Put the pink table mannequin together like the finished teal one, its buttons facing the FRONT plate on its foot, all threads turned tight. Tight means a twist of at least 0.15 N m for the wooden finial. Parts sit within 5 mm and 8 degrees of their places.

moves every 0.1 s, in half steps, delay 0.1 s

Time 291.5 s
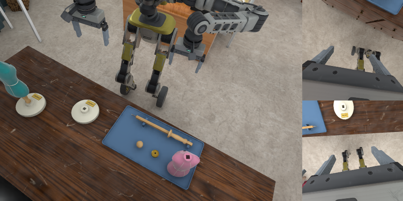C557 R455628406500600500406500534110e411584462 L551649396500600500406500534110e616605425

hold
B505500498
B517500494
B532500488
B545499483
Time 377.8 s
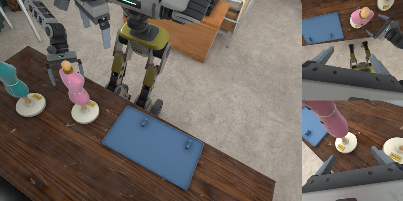C557 R426670382520573434404500470110e371617474 L468601377500600500437500577110e536568377

hold
hold
hold
hold
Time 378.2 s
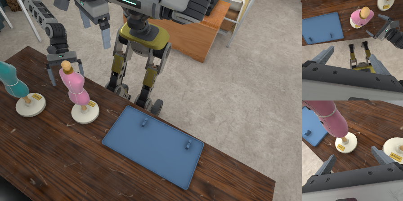C557 R426670382520573435404500470110e371617474 L468601377500600500437500577110e536568377

done
